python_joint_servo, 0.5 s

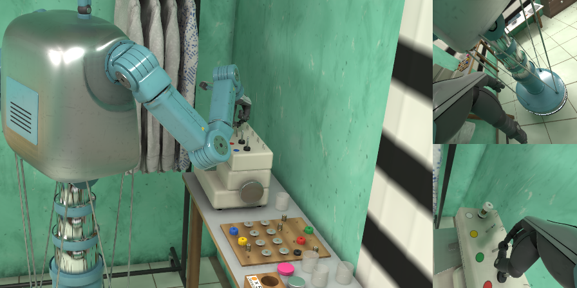R joints 34 27 -27 115 24 -92 28, 500 -187 997, 0 0 -100, 99 14 0, 7, tips 18 31 106, 18 63 108, 6 44 64. L joints -40 21 14 132 56 -91 -90, 127 261 828, -1 9 -100, 8 99 9, 96, tips 15 12 123, 21 -106 124, 4 -106 125. Torso joints 380. Base. Camera -889 -1500 1752, 64 65 -40, 73 -68 6
right.servo_j([0.595, 0.464, -0.473, 1.998, 0.415, -1.612, 0.483])
right.gripper.move(0.007)
right.move_thumb(0.018, 0.031, 0.106)
right.move_index(0.018, 0.063, 0.108)
right.move_middle(0.006, 0.044, 0.064)
left.servo_j([-0.692, 0.360, 0.243, 2.304, 0.982, -1.583, -1.577])
left.gripper.move(0.096)
left.move_thumb(0.015, 0.012, 0.123)
left.move_index(0.021, -0.106, 0.124)
left.move_middle(0.004, -0.106, 0.125)
torso.move(0.380)
base.move(0.000, 0.000, 0.000)

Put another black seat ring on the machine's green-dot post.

right.servo_j([0.554, 0.466, -0.485, 1.972, 0.389, -1.547, 0.479])
right.gripper.move(0.005)
right.move_thumb(0.018, 0.033, 0.105)
right.move_index(0.018, 0.059, 0.107)
right.move_middle(0.006, 0.044, 0.065)
